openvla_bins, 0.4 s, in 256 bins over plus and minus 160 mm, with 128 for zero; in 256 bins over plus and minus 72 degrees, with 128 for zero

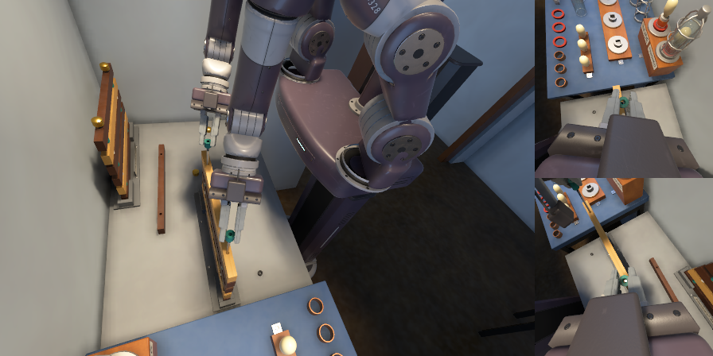R -154 -96 636, -16 97 16, -98 -14 -12, 17. L -73 111 483, -15 98 15, -98 -14 -11, 18. Base. Camera 1522, 19 -62 -76

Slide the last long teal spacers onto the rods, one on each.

121 153 158 128 128 128 33 125 139 142 128 128 128 32 128 128 128
